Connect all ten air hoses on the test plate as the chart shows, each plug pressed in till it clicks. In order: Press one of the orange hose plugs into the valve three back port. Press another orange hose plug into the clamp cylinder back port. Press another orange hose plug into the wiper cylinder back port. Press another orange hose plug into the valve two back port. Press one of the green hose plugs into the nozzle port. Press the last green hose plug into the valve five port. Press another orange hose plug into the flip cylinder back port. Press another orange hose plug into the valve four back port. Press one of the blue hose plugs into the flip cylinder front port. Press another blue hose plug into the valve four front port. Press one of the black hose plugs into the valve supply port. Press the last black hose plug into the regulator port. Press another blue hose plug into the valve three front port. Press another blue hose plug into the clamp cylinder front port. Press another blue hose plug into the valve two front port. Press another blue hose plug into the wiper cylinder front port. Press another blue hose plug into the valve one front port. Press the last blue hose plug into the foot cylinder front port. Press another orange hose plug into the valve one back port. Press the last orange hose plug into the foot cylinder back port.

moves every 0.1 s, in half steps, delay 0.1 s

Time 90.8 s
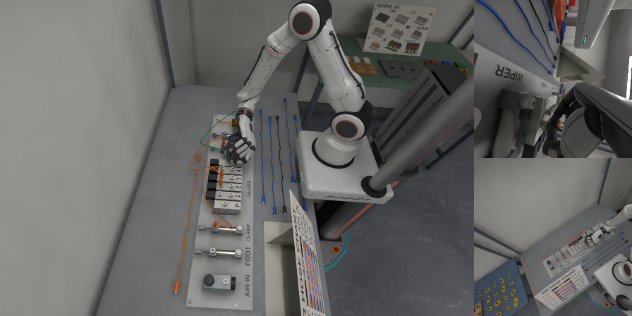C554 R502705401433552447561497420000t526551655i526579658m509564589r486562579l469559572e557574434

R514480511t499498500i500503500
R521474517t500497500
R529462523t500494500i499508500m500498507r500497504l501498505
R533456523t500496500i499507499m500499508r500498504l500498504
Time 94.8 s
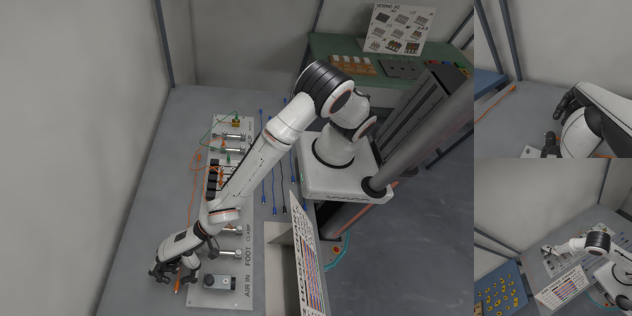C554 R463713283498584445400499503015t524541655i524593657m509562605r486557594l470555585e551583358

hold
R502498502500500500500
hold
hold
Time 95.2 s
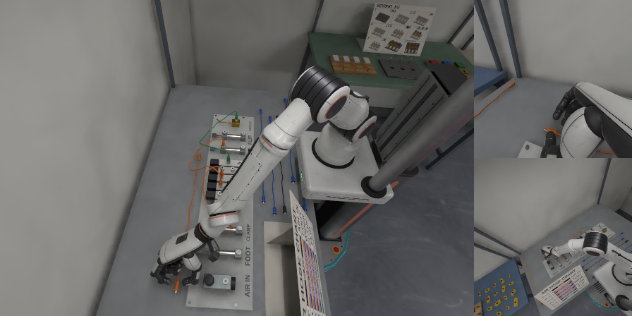C554 R463714283498584445400499503015t524541655i524593657m509562605r486557594l470555585e551583358

R494514502t500505500i501495500
R488532501
R490538504500502500500t500502500i500498500
R496530504t500505498i500496498m500500499r500500498l500500499
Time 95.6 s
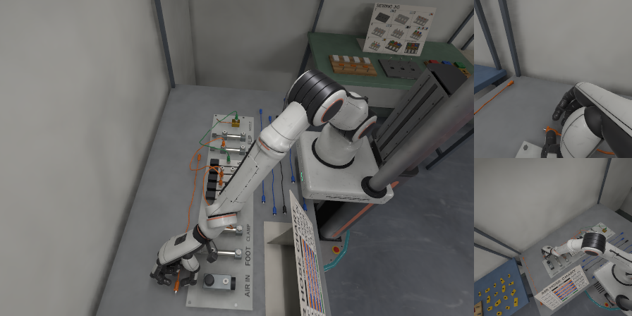C554 R461719283498584445400500503009t524545655i525589657m509562605r486557594l470555585e548588357

R500520502t500499500i500498500m500500501r499500500l500501500
R500512502t501501499i501496499m500500499r500500499l500500499
R494506502t501506497i502491496m500500496r500501497l500501497
R486498503t500501500i500498500m500501500r500500501l501500500
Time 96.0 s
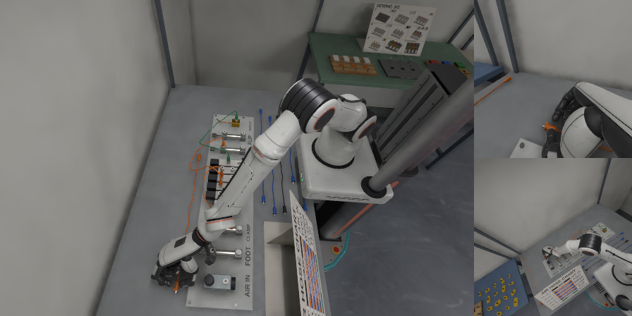C554 R460724283497584445400500504007t525546654i526586656m509562605r486557593l470556584e546591356

R482496503i499502501m500500502
R482498501l500500502
R490502502l500500501
R498504502
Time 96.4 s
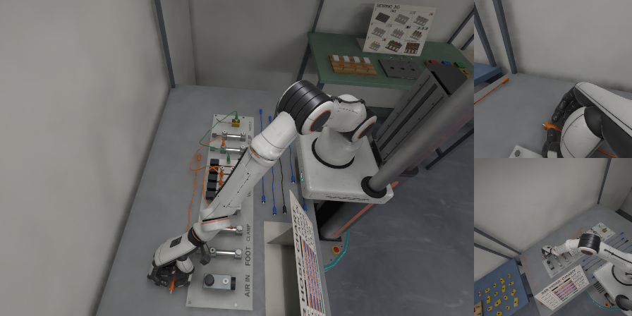C554 R456724283497584445400500504006t525547654i525586656m509562605r486557594l470556584e544592356

hold
Rt500499501
Ri500501501
hold
Rt499503501i500498501
Rt499505500i500495500
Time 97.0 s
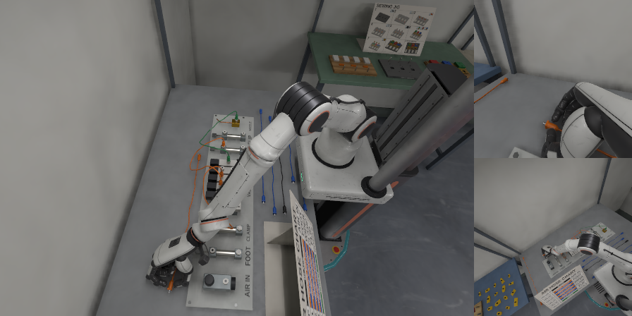C554 R456724283497584445400499504006t525547654i525586656m509562606r486557594l470556585e544592356

R502502502
Rt500504500i501495500
Rt499498500i500499500
Rt500503498i501495497m500500498r500501498l500500498
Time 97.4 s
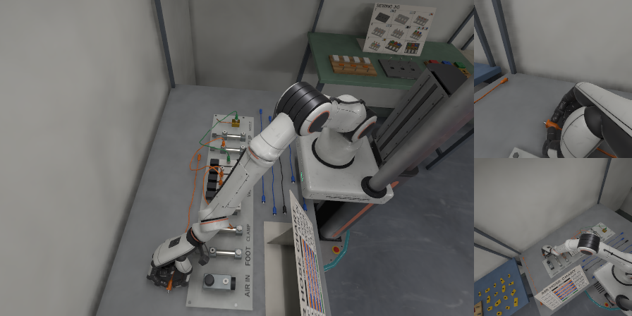C554 R456724283497584445400499504000t525551655i526582657m509562605r486557594l470556585e544593356

Rt501509495i502490494m500499495r500500496l501500496
Rt501513494i502487493r500500496
Rm500500495r500500496l501501496
Rt501513495m500500495r500500496l501501496
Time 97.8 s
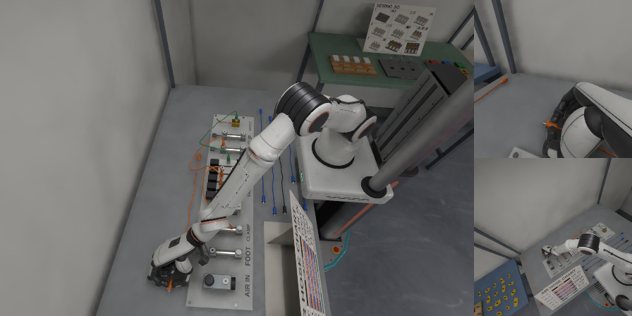C554 R456725283497584445400499504000t525552653i526579655m509561601r486557590l470556581e544593356

Ri502489495r500500496
Rt501513495m500500496r500501496l500501497
Ri502488494m500500496r500501496l500501497
hold
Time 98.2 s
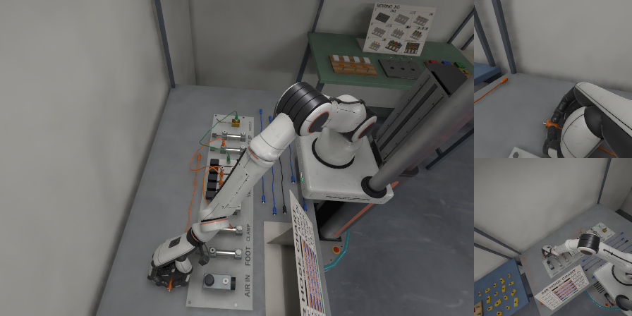C554 R456724283497584445400499504000t525552653i526580656m509561595r486557585l470557577e544593356

Rm500501496r500501496l500501497
hold
hold
R502464502500498502500m500502498r499502498l500501499
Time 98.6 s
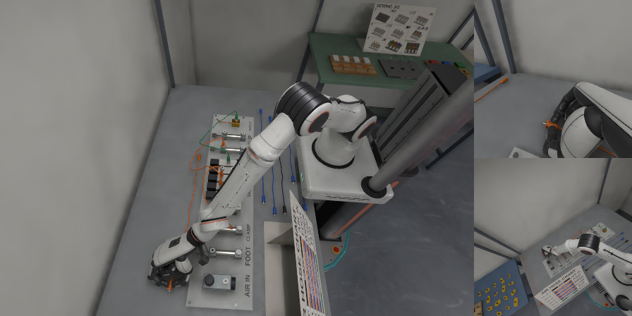C554 R456724283497584445400499504000t525552653i526580655m509562591r486558581l469559573e544593356

R498426502500496504500
R488390499501492514500t502512495i502489495
R482374499503486524500t502513494i502488494r500502499
R472368497505480530500
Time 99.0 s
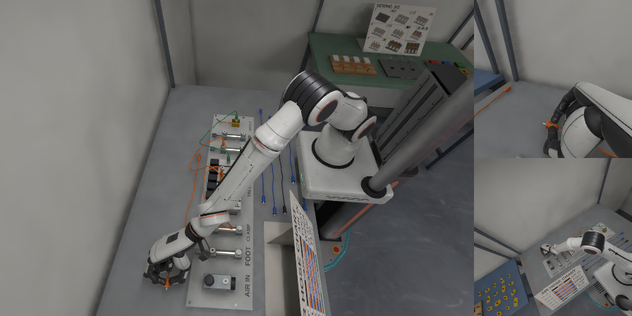C554 R454707283493584446400492500000t524552654i526580656m509564589r486560580l469560573e551581361

R466370497506478536500t503514494i503487494
R460374496508476542500
R456374496512474547500
R450374496514472551500
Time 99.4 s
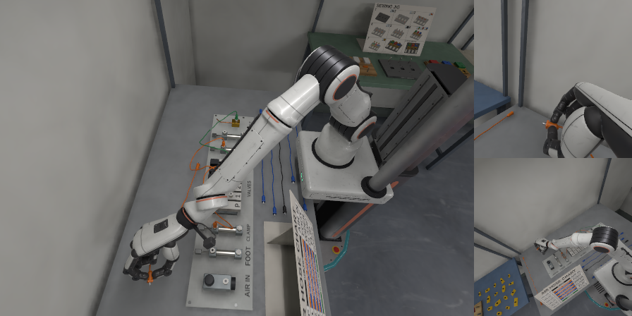C554 R445680282477583449409464482000t525552654i528580656m509564589r486561579l469560572e556573367

R450380498516472553500
R454394500518474553500
R456404504520474555500
R460414506522474555500
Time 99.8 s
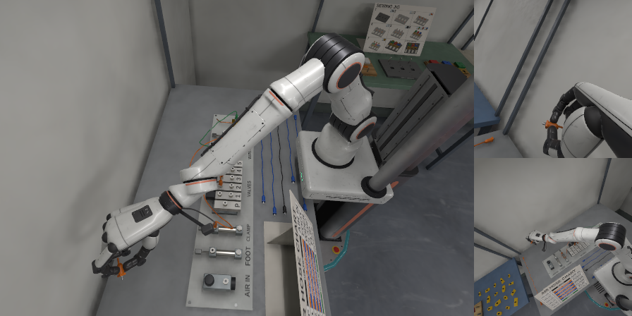C554 R433655282455577454435437457000t525552654i528580657m509564589r486561579l469560572e556571371

R466428510524476553500
R471438517526476553500
R475450523528478551500
R483462533530476549500
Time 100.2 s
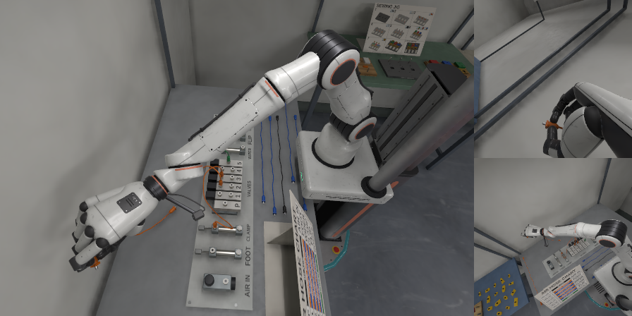C554 R425639285434563459473429434000t525552654i528580657m509564589r486561579l469560572e554571374

R494476548532476547500
R509488576534478544500
R522502601534482538500
R533514618533486529500
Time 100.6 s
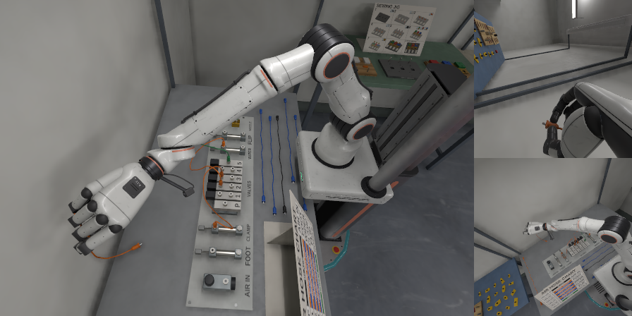C554 R424634298421547462508446416000t525552654i528580657m509564589r486561579l469560572e555568382

R541522624531488521500t504515493i501487493
R547524622527492515500
R551528620524494511500
R553530616522496507500
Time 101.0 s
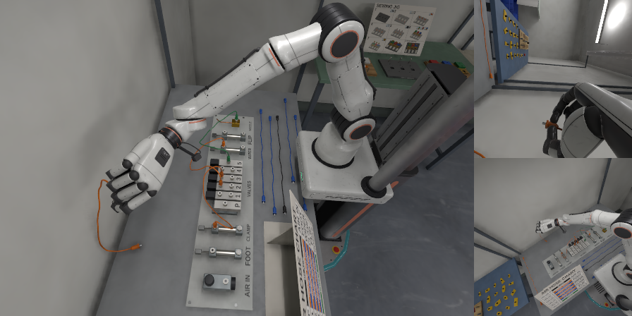C554 R433638324416540465523469408000t525553654i527580657m509564589r486561579l469560572e563562392

R553532616520498503500
R555534617518500503500
R557536617518502501500
R559538615516504499500
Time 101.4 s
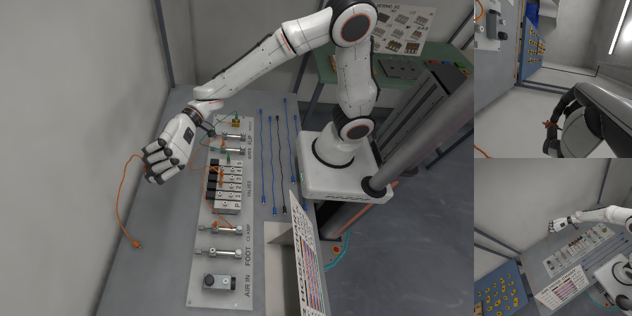C554 R444646350414540469527484405000t525553654i527580657m509564589r486561579l469560572e571558400

R557538613514504499500
R559540615514506499500
R559540613512506497500
R561544613510508494500
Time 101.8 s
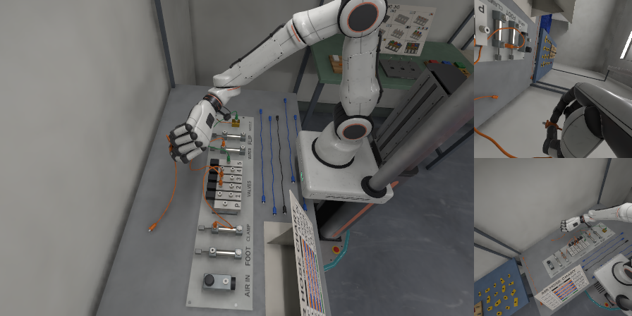C554 R457654374413542475525494403000t525553654i527580657m509564589r486561579l469560572e577556406

R561546613508510494500
R561548611508512494500
R557548607506512492500
R557550607504512492500
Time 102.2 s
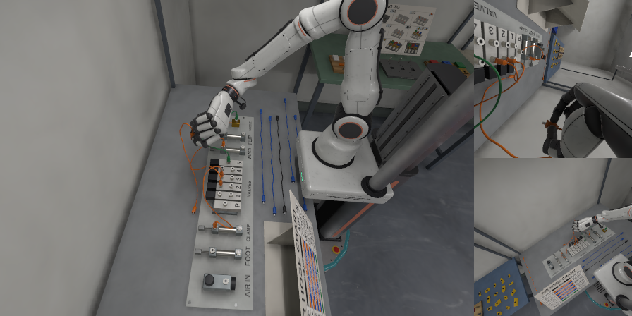C554 R470664399412545482519499402000t525553654i527580657m509564589r486561579l469560572e580556413

R559554609504512492500
R557558605502514492500
R557564605500514492500
R556568601498514492500
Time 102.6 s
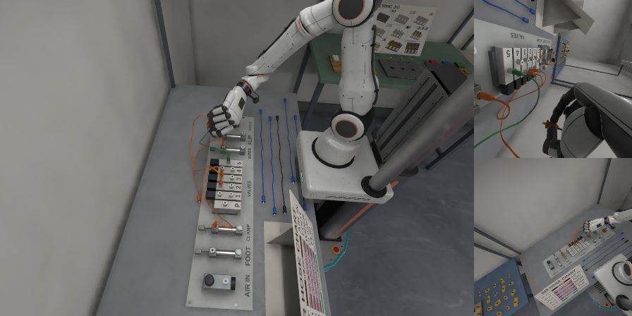C554 R483676422413548489512499401000t525553654i527580657m509564589r486561579l469560572e578559424

R550570594498512492500
R544576582498510492500
R533574566498508494500
R520566537
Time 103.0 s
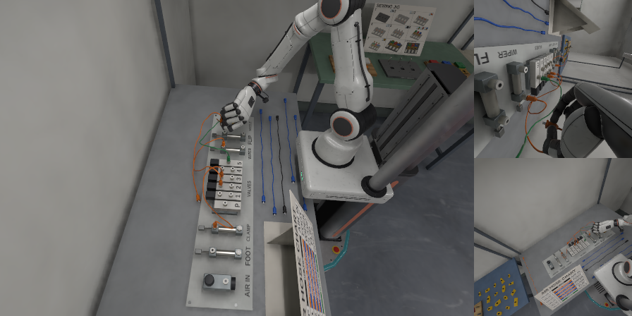C554 R494692442414551493506496400000t525553654i527580657m509564589r486561579l469560572e574568441

R509556514500504496500
R502534502t501515493i502485492
hold
hold
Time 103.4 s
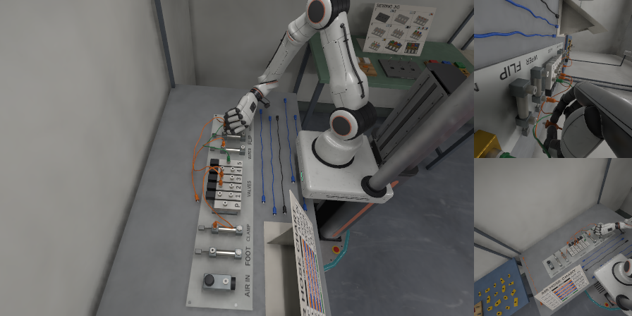C554 R495702445415552494505496400000t525553654i529580657m509564589r486561579l469560572e572573446

Rt501511495i499489494m500500499l500500499
Rt501507497i498493497
hold
R502500498l501500500
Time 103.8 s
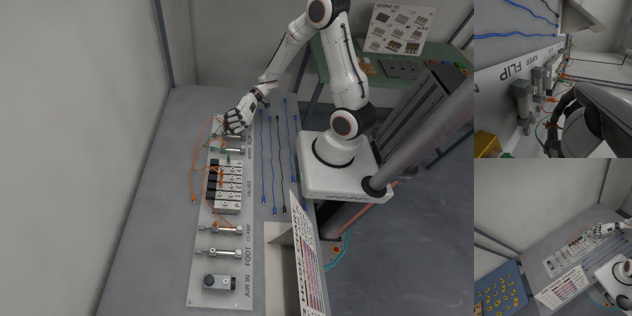C554 R495702445415552495504496400000t524552655i526580657m509564588r486561579l468560572e572573446

R502504500494500502500
R502508502488500503500
R500512502486500503500t502508496i501492496
R500512500486500505500
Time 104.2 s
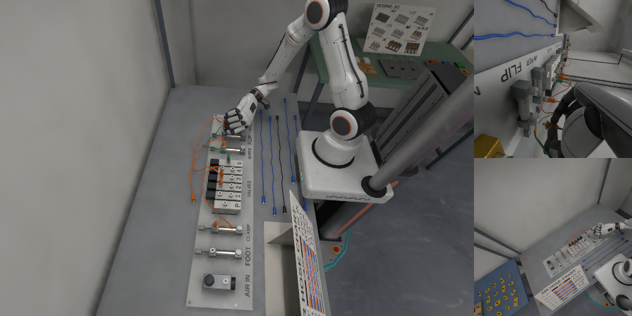C554 R495703446414551492504490401000t524552655i526580657m509564588r486561579l469560572e570577450

R500512500490500504500
R500510500
R500510498m500500501
R502510498
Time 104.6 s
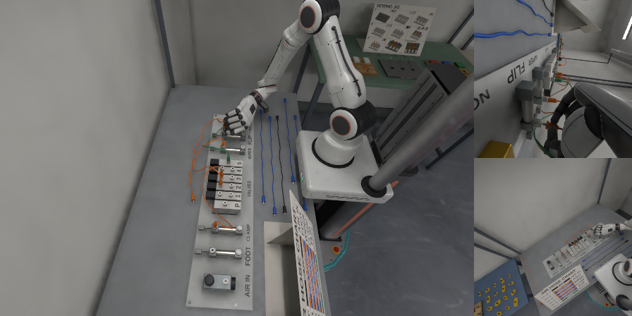C554 R495706445413549488505484401000t524552655i526580657m509564588r486561579l469560572e569581453

R502508500
Rt503510496i502490495
Rt503511495i502489494
Rt503513494i503487493
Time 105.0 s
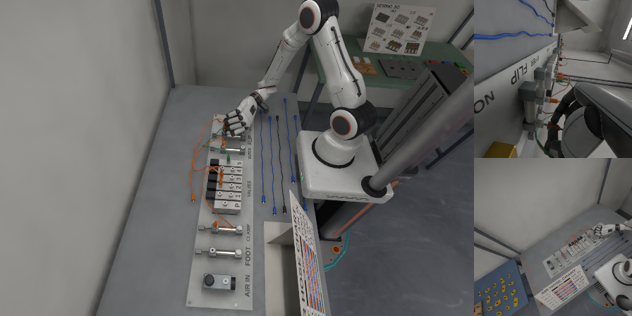C554 R495706446413549488505485401000t523552654i526580657m509564589r486561579l469560572e569581454

Rt503514494i503486493
R500500498t503515493i503485492
R500496498
R500492498i502484491
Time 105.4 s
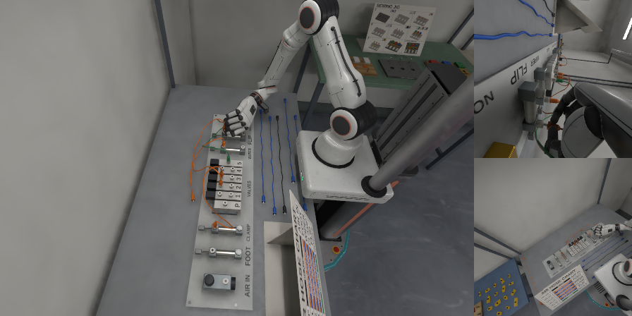C554 R495706445414549489504485401000t523553655i526580657m509564589r486561579l469560572e569581453

R500488500t503512494i502487493m500500499
R500490500t502508497i502492496
Rt502507497
hold
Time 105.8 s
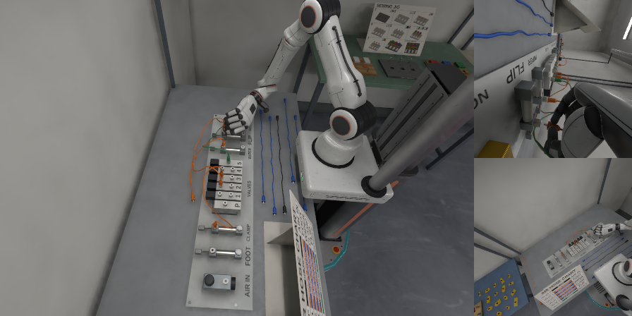C554 R495705446413549488504485401000t523552655i526580657m509564588r486561579l469560572e569580453

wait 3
R500500498
hold
hold
R502498498
hold
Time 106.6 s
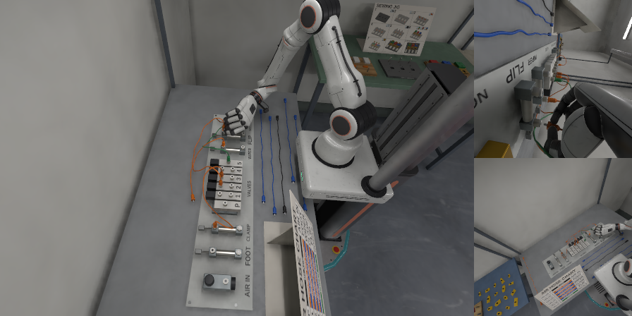C554 R495705445413549488504485401000t524552655i526580657m509564588r486561579l469560572e569580453

hold
R502498498504500500500
R504498498512500501500
R506500498516500501500
R508500498514500501500t502509496i501491495m500500501
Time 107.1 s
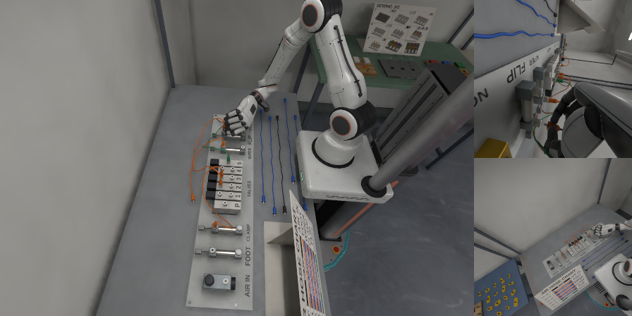C554 R496705445413549492504492400000t524552655i526580657m509564588r486561579l469560572e570577451

R506498498508500500500t502508497i501492496
R502498498504500500500
hold
hold
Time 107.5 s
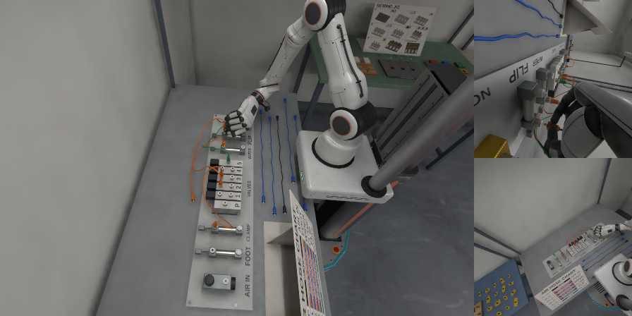C554 R496705445413549494504496400000t524552655i526580657m509564589r486561579l469560572e571576449

R502504500502500500500
R500512500
R500514500502500500500
R500512500
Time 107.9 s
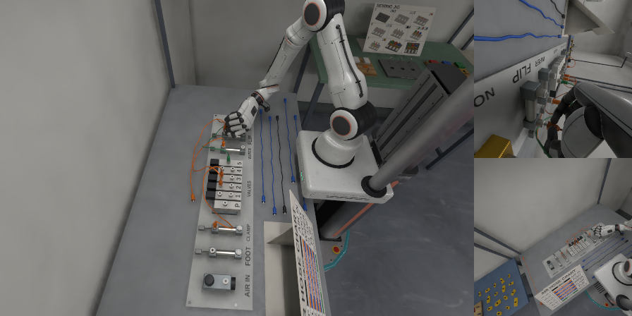C554 R496707445413549494505497400000t523552655i526580657m509564589r486561579l469560572e570577450

Rt502509496i502490495
Rt502511495i502489494
Rt503512494i502488493
Rt503514493i502486492
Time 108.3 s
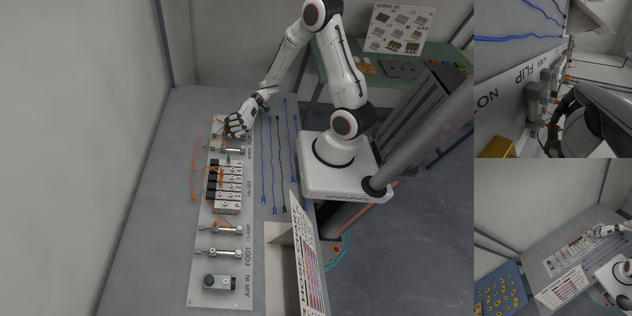C554 R496707445413549495505497400000t523552655i526580657m509564589r486561579l469560572e570577450

R500502500t504518491i504482490
R502506502494500500500t505524486i505476485l501499501
R504508502490500500500t505525485i505476484
R504514502492500500500i505475484
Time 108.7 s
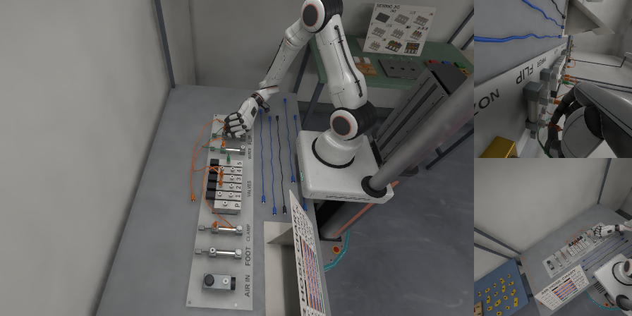C554 R496708446413549493505494400000t523553655i526580658m509564589r486561579l469559572e569579452

R502518500t505525486
R500520500
R500520500
hold
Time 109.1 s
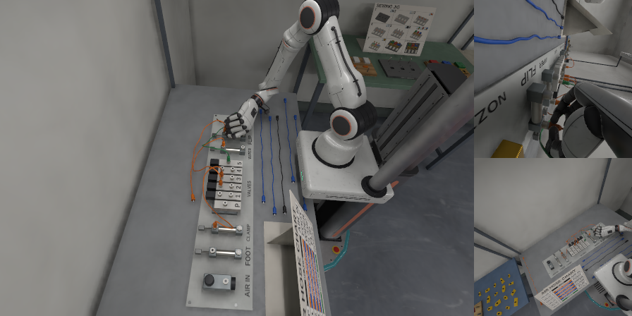C554 R497710446413548492505492400000t521554654i526581658m509564589r486561580l469559572e569581454

hold
R500514500
hold
R500512500i505474483l500501500
R500502500t506517491i503481488m500499503r500499502l501499502
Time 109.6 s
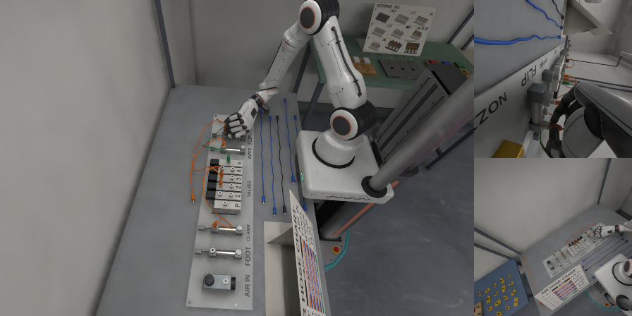C554 R497710446413549492505492400000t520554654i526581658m509564589r486561580l469559572e569581454

R500490500t505503497i501495495m500499508r500498504l501498504
R504490500t503493500i498506497m500498515r500497512l501497510
R508488502t502492500i492509499r500497510l500498506
R518482503t501491500i496509500m499500508
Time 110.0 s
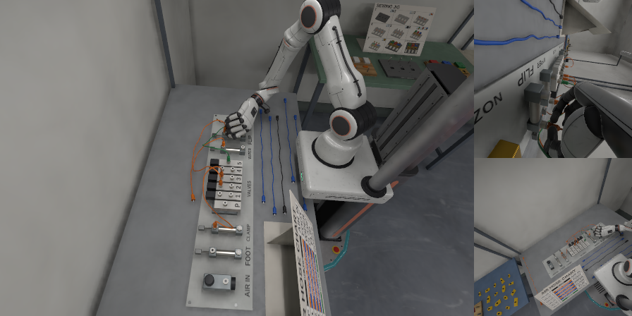C554 R497708446413549492505492400003t524549654i526585656m509562603r486558590l469556581e570579452

R528474501t500493501i498504501r500500503l500500502
R538464502t500498500i499500500r500500503
R540456504t500501500i500499500l501500502
R528472501l501500502
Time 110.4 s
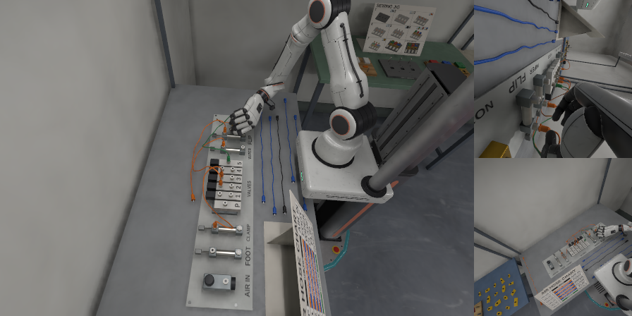C554 R505700447413549492504492400011t525544655i525589656m509562605r486557594l469556583e577573449

R508492498
Rl500500502
hold
hold
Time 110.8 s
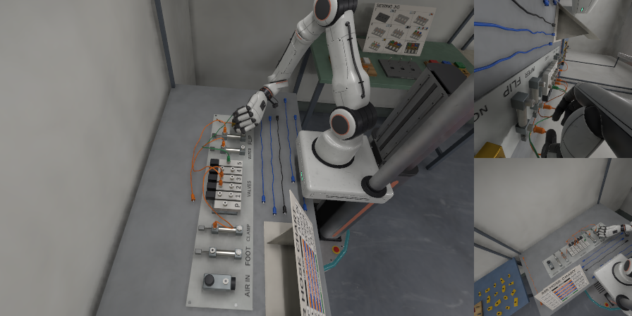C554 R506699447413549492505492400009t525545654i525589656m509562605r486557594l469556585e578572449

hold
R500464500500502498500t500498500i500502500
R496428500500506496500
R482408489499514488500
R465406476495520478500
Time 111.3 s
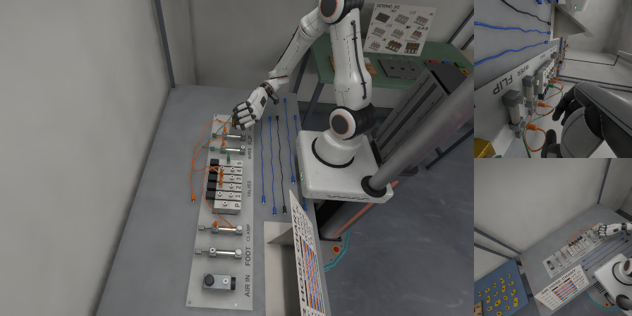C554 R505689447414552495501492400012t525543655i525590657m508562605r486557594l469556585e583563437

R446416452483524469500
R433428427472528463500
R432452411466528460500
R432466401462528460500
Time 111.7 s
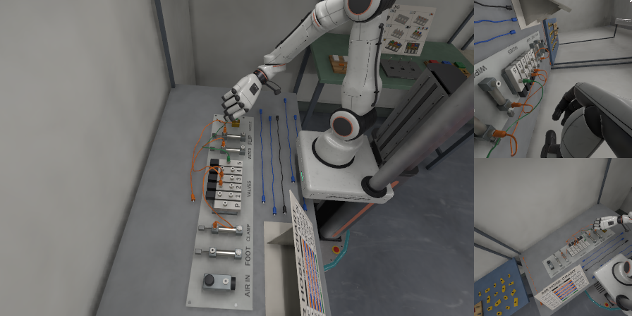C554 R493674435431572502477481405012t525543655i525591657m508562605r486557594l469556585e589554416

R438484399460528462500
R442496397458526464500
R447506396460526464500
R449516394460526462500
